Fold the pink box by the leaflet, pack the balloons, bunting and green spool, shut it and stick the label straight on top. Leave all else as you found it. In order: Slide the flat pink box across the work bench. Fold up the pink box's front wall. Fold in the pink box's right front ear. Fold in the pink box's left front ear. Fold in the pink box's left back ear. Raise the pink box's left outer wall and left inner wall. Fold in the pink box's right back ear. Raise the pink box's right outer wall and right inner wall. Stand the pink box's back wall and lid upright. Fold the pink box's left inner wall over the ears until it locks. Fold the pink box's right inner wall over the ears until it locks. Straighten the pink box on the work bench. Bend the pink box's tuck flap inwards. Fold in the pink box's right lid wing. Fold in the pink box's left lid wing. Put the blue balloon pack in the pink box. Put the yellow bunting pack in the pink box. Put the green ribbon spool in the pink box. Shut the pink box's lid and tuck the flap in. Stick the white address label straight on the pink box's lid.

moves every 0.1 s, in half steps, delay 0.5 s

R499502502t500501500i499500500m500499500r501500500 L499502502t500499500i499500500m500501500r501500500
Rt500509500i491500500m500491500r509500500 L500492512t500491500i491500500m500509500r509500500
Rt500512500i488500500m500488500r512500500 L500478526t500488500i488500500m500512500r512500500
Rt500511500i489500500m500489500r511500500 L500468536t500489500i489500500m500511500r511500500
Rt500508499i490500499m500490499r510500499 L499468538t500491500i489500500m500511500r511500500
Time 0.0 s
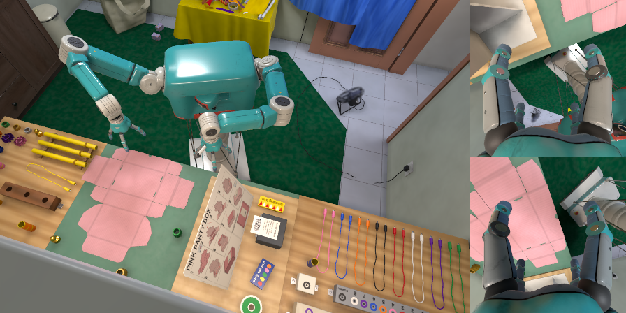C562 R384763417500600501599500514126t500427623i572500623m500572623r428500623e342697473 L481758390500600500401500486126t500573623i573500623m500427623r427500623e547717415

Rt500506500i490500500m500490500r510500500 L499476528t500494500i489500500m500511500r511500500
Rt500505500i489500500m500489500r511500500 Lt500495500i489500500m500511500r511500500
Rt500506500i488500500m500488500r512500500 L499500504t500495500i489500500m500511500r511500500
Rt500507500i489500500m500489500r511500500 Lt500494500i489500500m500511500r511500500
Rt500508500i489500500m500489500r511500500 Lt500493500i489500500m500511500r511500500
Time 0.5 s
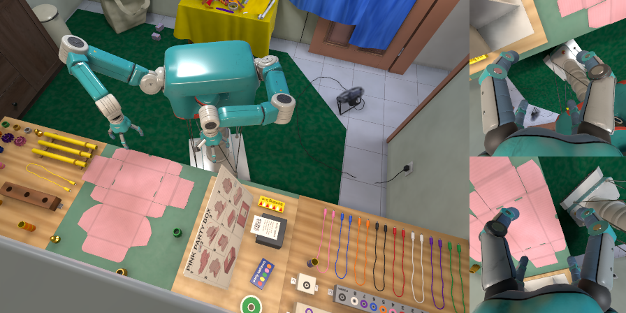C562 R384763417500600501599500514107t500440623i560500624m500560624r440500624e342697474 L481753395500600500401500486108t500561623i561500623m500439623r439500623e548714416

Rt500508500i488500500m500488500r512500500 Lt500492500i488500500m500512500r512500500
Rt500508500i488500500m500488500r512500500 Lt500491500i488500500m500512500r512500500
R501502503t500508500i488500500m500488500r512500500 Lt500491500i488500500m500512500r512500500
Rt500511500i494500500m500494500r506500500 Lt500489500i494500500m500506500r506500500
Rt500512500i494500500m500494500r506500500 Lt500488500i494500500m500506500r506500500
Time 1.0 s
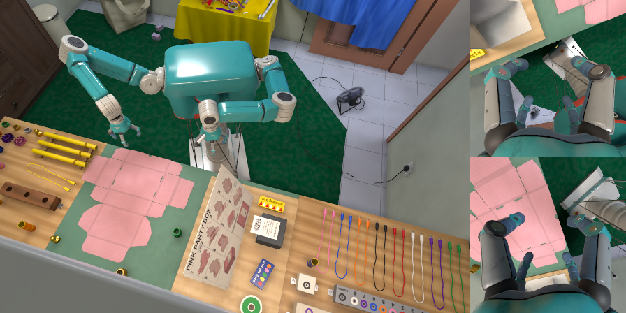C562 R384763417500600501599500514082t500449623i545500623m500545623r455500623e342697474 L480751398500600500401500486083t500552624i545500624m500455624r455500624e549712416

Rt500512500i496500500m500496500r504500500 Lt500487500i496500500m500504500r504500500
Rt500504499i491500498m500491498r509500498 Lt500495498i490500497m500510497r510500497
Rt500501500i498500500m500498500r502500500 Lt500499500i498500500m500502500r502500500
R499498502t500505499i494500498m500494498r506500498 L501498503t500494499i493500498m500507498r507500498
R501488503t500514495i484500493m500484493r516500493e494494498 L501488503t500485496i484500494m500516494r516500494e499486502
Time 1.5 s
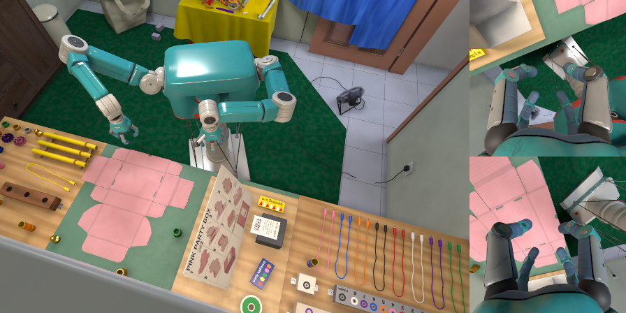C562 R384763417500600501599500514054t500462623i530500623m500530623r470500623e342697474 L480751398500600500401500486055t500538624i531500624m500469624r469500624e549712416

R501472503t500501500i499500500m500499500r501500500e489484495 L501472503t500498500i502500500m500498500r498500500e499468504
R499460502t500499501i506500502m500506502r494500502e489474495 L499458502t500502501i506500502m500494502r494500502e498456506
R499450502e491470499 L499450502e496452507
R502452501e494468498 L499452502e497454505
R502458501e494468498 L499458502e498458503
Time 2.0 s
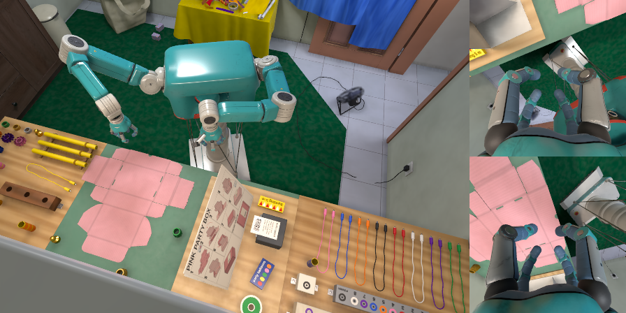C562 R384763417500600501599500514038t500472623i524500622m500524622r476500622e342697474 L480750398500600500401500486037t500527623i523500622m500477622r477500622e549712416

R499464502i501500500m500501500r499500500e494468498 L501464503e499460504
R500466500e494468498 L502464501e501462503
R500462500e495468497 L500462500e499460504
R500464500e497468498 L500466500e498462503
R499468502e496468499 L499468502e499464502
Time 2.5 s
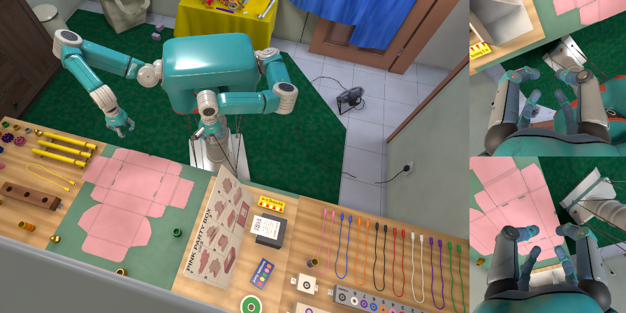C562 R384750417500600501599500514039t500474623i526500623m500526623r474500623e340690473 L480738398500600500401500486039t500526623i526500623m500474623r474500623e548701418

R501466503e496466499 L499466502e499462502
R502468501e495466497 L500468500e502464501
R499482502e496472495 L502482501e503472499
R499496502 Le503488499
hold
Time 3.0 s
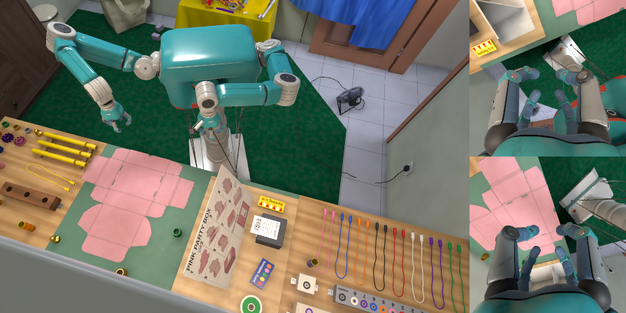C562 R384740417500600501599500514039t500473623i527500623m500527623r473500623e338682472 L480728398500600500401500486039t500526623i526500623m500474623r474500623e548690419

hold
hold
hold
B500500501
B500500507
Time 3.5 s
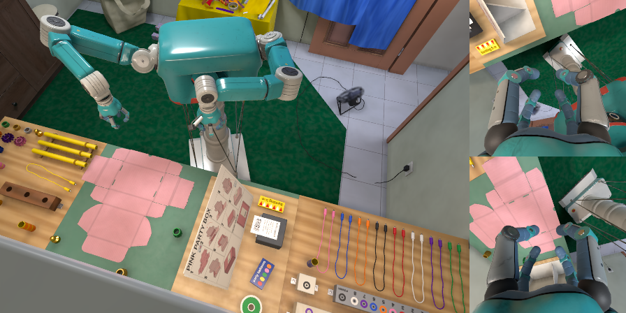C562 R384735417500600501599500514039t500473623i527500623m500527623r473500623e337674471 L480722398500600500401500486039t500526623i526500623m500474623r474500623e548683419

B500500517
B500500529
R502500501 L501500503 B500501538
B500502546
B500503554
R501504498 B500504562
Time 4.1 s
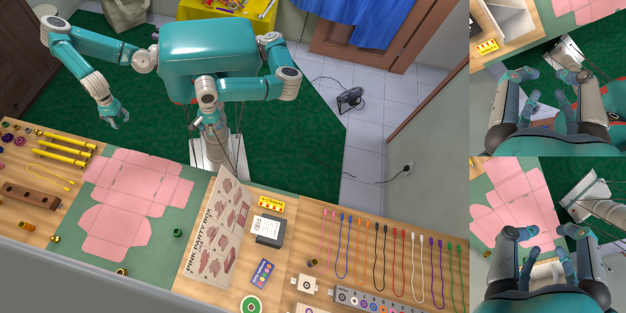C562 R384734416500600501599500515039t500473623i527500623m500527623r473500623e337675471 L481722398500600500401500486039t500526623i526500623m500474623r474500623e548683419

L502502501 B500506567
L502502501 B500507572
B500509577
B500511580
R502500501 B501514581
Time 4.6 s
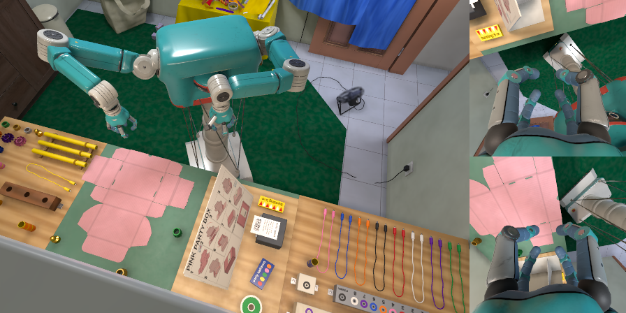C562 R395734404500600501596500529039t500473623i527500623m500527623r473500623e341675451 L493722399500600500404500472039t500526623i526500623m500474623r474500623e557683430

L503502499 B501516580
B500517577
B500520572
B500523569
B500525562
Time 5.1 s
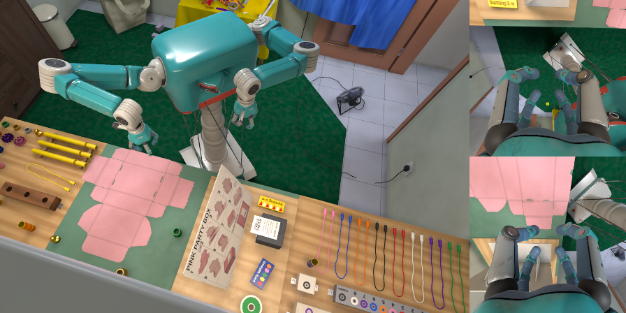C562 R420734385500600501585500553039t500473623i527500623m500527623r473500623e355676415 L516722407500600500415500447039t500526623i526500623m500474623r474500623e569683453

B499526556
B499528550
R497502501 B498530544
B498532535
R497502501 L497502501 B497533529
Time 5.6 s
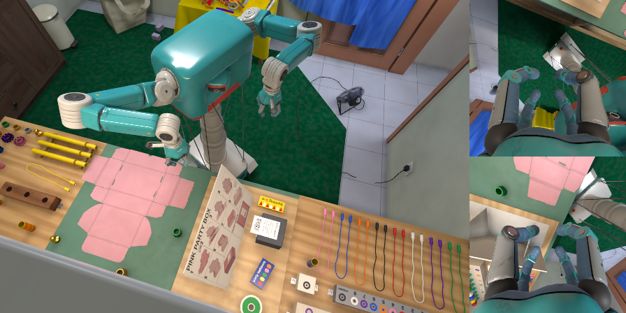C562 R454734372499600500565500576039t500473623i527500623m500527623r473500623e383676381 L539722421500600500434500424039t500526623i526500623m500474623r474500623e576683481

B497535519
B497535512
B492536505
B480537499
L489498502 B464534518
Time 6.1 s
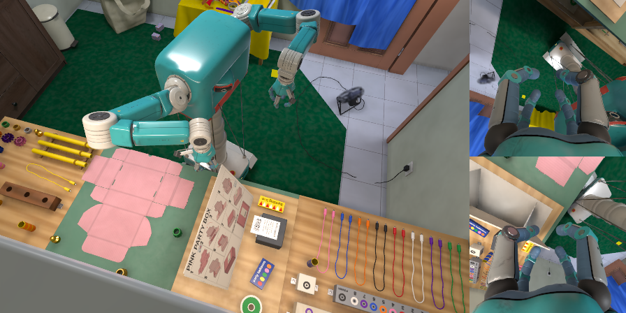C562 R477734368499600500550500587039t500473623i527500623m500527623r473500623e405676364 L551722432500600500450500414039t500526623i526500623m500474623r474500623e576683498

B452531527
B444530527
B440529527
B440528527
B447527527
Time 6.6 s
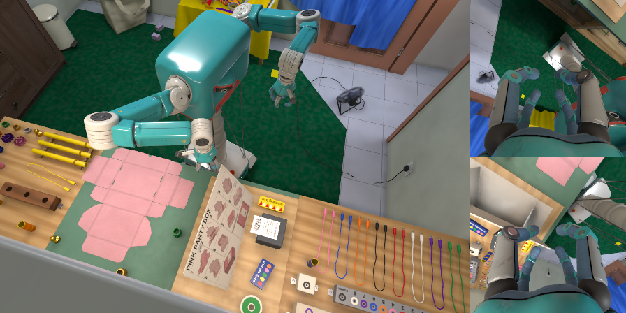C562 R474735368499600501551500586039t500473623i527500623m500527623r473500623e401675366 L549723432500600500449500414039t500526623i526500623m500474623r474500623e574683499

B457526527
B470526527
B484526526
B492526522
B495526502
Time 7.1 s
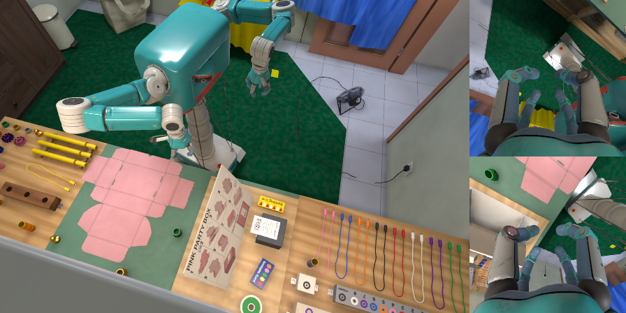C562 R450734383499600500551500586039t500473623i527500623m500527623r473500623e378675380 L525722447500600500449500414039t500526623i526500623m500474623r474500623e551683512

R496502499 B495526483
L488498500 B495526470
L492500502 B495525462
B495523457
R501504498 B495523448
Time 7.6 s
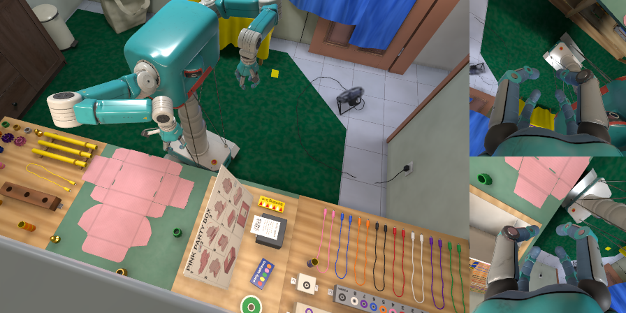C562 R445734389499600500548500588039t500473623i527500623m500527623r473500623e373675384 L518722455500600500452500412039t500526623i526500623m500474623r474500623e541683522

L498502499 B495522442
R496500502 B496519442
B496517439
L502504497 B496516427
R496502502 B497514421
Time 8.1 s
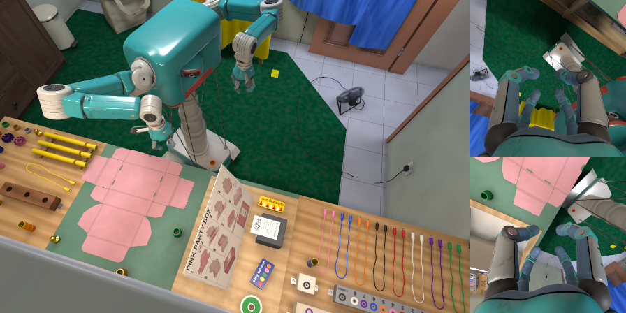C562 R432734390499600500557500582039t500473623i527500623m500527623r473500623e361675392 L512722448500600500443500418039t500526623i526500623m500474623r474500623e542683512

L496500502 B497511426
R501502498500502500500 B498508422
B499507416
B499505414
B500502417
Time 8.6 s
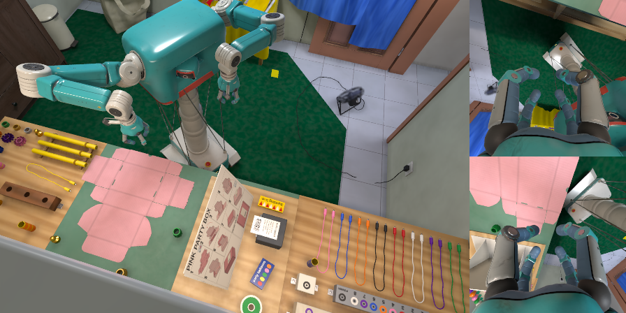C562 R404734397499600501575500566039t500473623i527500623m500527623r473500623e335675417 L495722434500600500425500434039t500526623i526500623m500474623r474500623e540683489

B501499418
B501497417
B501496418
B501493425
B502491429
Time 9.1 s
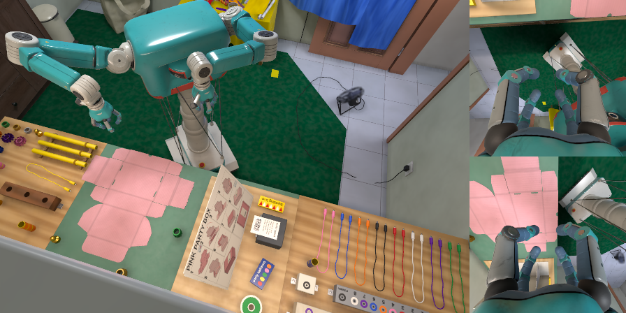C562 R374734414500600501591500541039t500473623i527500623m500527623r473500623e314674454 L472722424500600500409500458039t500526623i526500623m500474623r474500623e530683463

B502489432
B502488440
B501485449
B500484458
R499504497 B498482464
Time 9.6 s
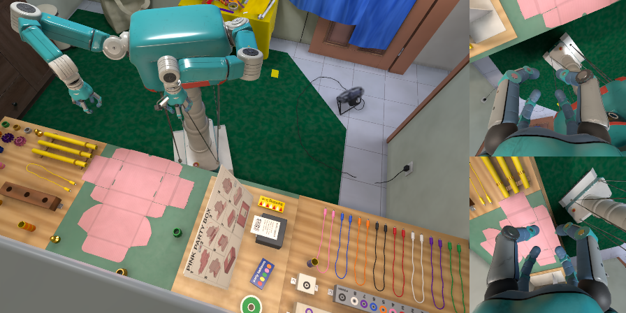C562 R350734438500600500599500513039t500473623i527500623m500527623r473500623e304674493 L447722419500600500401500486039t500526623i526500623m500474623r474500623e514683439

B497481470
R502500501500498500500 B496480473
B496479479
B496478484
R501502503
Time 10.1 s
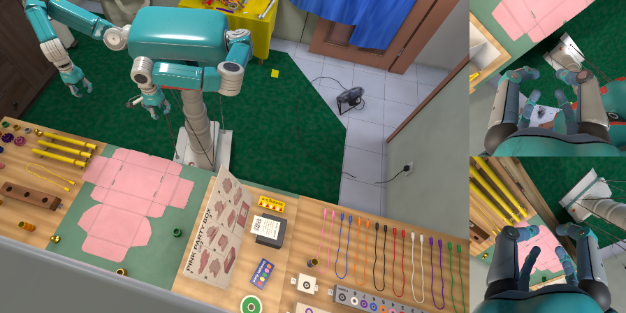C562 R337734458500600501600500490039t500473623i527500623m500527623r473500623e305674522 L426722418500600500400500509039t500526623i526500623m500474623r474500623e497683423

hold
R500502500
R500502500
hold
hold
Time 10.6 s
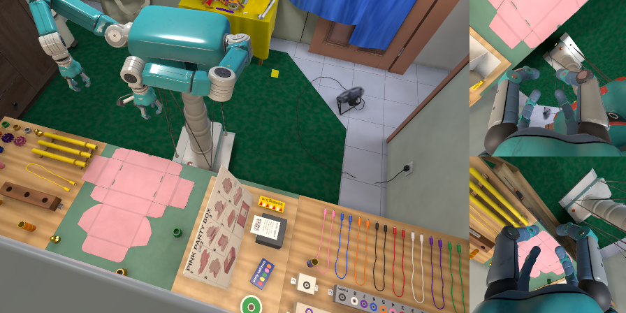C562 R334734466500600501599500484039t500473623i527500623m500527623r473500623e306674532 L420722418500600500401500517039t500526623i526500623m500474623r474500623e491683418

hold
hold
hold
B500500500
R498502499
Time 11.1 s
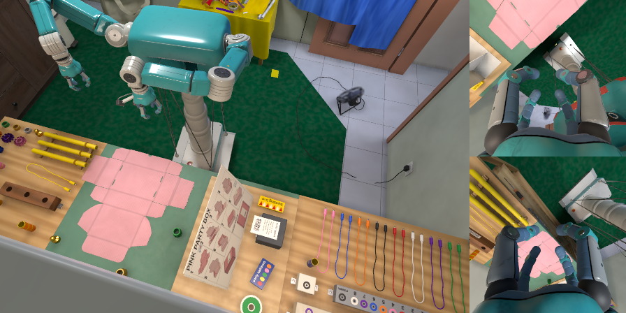C562 R333734466500600501599500483039t500473623i527500623m500527623r473500623e306675533 L419722419500600500401500517039t500526623i526500623m500474623r474500623e490683418

R496504492496498502500
R492502487492496502500
R489502481488494504500
R483504467487492506500
R479506460484492506500
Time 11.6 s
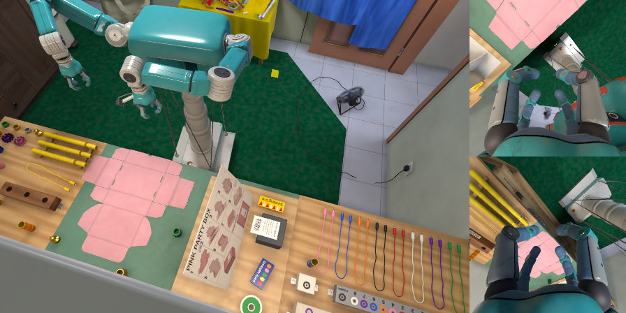C562 R333734467500600501599500483039t500473623i527500623m500527623r473500623e306675533 L419722419500600500401500517039t500526623i526500623m500474623r474500623e490683418

R475506455480490508500
R472504448478486512500
R467502440475484512500
R465500434474484514500
R463498428472482517500
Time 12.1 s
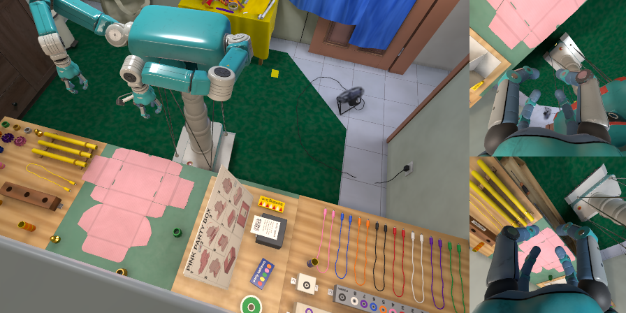C562 R331735461498600493599501487039t500473623i527500623m500527623r473500623e305676532 L419722419500600500401500517039t500526623i526500623m500474623r474500623e490683418

R464494424470478521500
R462492420467476524500
R461490417467474529500e488526475
R464486417468474531500e489524473
R469480413466470533500e490528467
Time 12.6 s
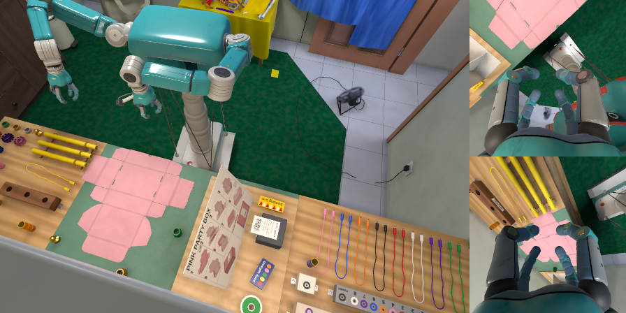C562 R323735445490595471600510499039t500473623i527500623m500527623r473500623e303681528 L419722419500600500401500517039t500526623i526500623m500474623r474500623e490683418

R473482413468468539500e489532469
R479480415467468543500e490532467
R487476415469466547500e493532460
R496476418472464551500e495532461
R507478421472462553500e497532457
